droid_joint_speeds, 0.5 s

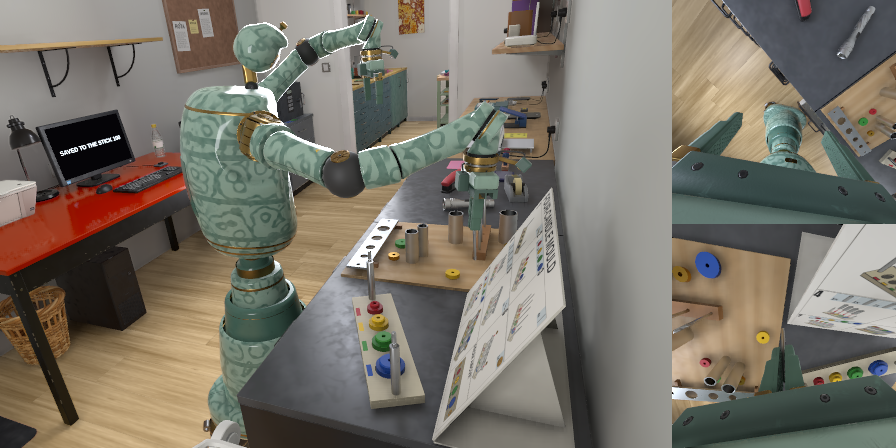R joints 75 69 -50 72 129 -139 66, 470 -557 174, -6 0 -100, -25 -97 1, 5. L joints 135 24 -102 86 164 -120 101, 474 110 368, 0 0 -100, 0 -100 0, 110. Torso joints 312. Base. Camera -3 -1360 569, 19 90 -38, 97 -24 -8

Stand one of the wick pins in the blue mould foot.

[-0.39, 0.53, 0.10, 0.04, 0.02, 0.35, -0.64, 1.00, 0.00, 0.00, 0.00, 0.00, 0.00, 0.00, 0.00, 0.00, 0.000, 0.000, 0.000, 0.000]
